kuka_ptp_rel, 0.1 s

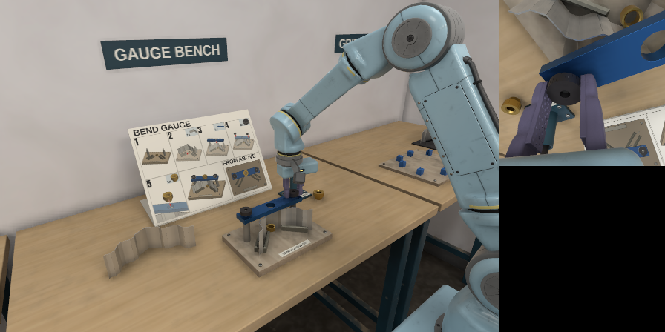R joints -5 25 4 106 -17 57 9, 530 70 109, 0 0 -100, 24 97 0, 28. Torso joints 474. Camera -10 550 492, 77 -51 -39, -56 -83 -3

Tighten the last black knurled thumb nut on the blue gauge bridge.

PTP_REL {A1 -2.08, A2 0.18, A3 -3.10, A4 -0.26, A5 1.72, A6 0.09, A7 10.62}
GRIP(0.0)
